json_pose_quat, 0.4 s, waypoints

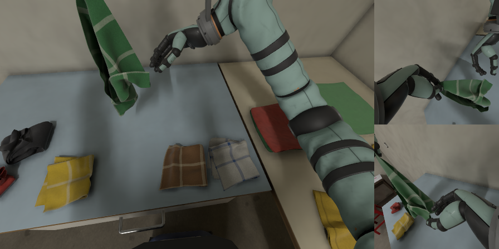R 533 26 363, -58 65 -49, 81 49 -31, 18, tips 12 24 105, 17 55 106, 3 54 106. L 522 121 503, 0 17 -99, -100 3 0, 0, tips 17 -43 102, 17 -49 106, 4 -29 100. Base. Head -5 38. Camera 227 -7 567, 57 -7 -82, -8 -100 3
{"right": {"position": [0.533, 0.026, 0.363], "rotation": [0.490, -0.488, -0.713, -0.121], "gripper": 0.018, "thumb": [0.012, 0.024, 0.105], "index": [0.017, 0.055, 0.106], "middle": [0.003, 0.054, 0.106]}, "left": {"position": [0.522, 0.121, 0.503], "rotation": [0.060, -0.695, 0.714, 0.059], "gripper": 0.000, "thumb": [0.017, -0.043, 0.102], "index": [0.017, -0.049, 0.106], "middle": [0.004, -0.029, 0.100]}, "base": [0.000, 0.000, 0.000], "head": [-0.087, 0.664]}

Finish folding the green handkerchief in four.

{"right": {"position": [0.514, 0.046, 0.350], "rotation": [0.498, -0.486, -0.708, -0.122], "gripper": 0.020, "thumb": [0.012, 0.023, 0.105], "index": [0.017, 0.056, 0.105], "middle": [0.003, 0.054, 0.105]}, "left": {"thumb": [0.017, -0.066, 0.087], "index": [0.016, -0.025, 0.094]}}
